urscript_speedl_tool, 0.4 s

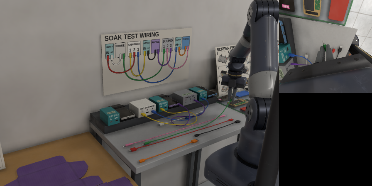R 478 502 1256, 0 100 0, 85 0 -52, 8. Base. Camera 591, 0 35 94, 100 -1 0

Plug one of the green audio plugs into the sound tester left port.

speedl(in_tool([-0.043, -0.096, -0.026, -0.01, 0.01, -1.41]), a=5)
rq_move(255)
set_base([0.000, 0.000, 0.000])
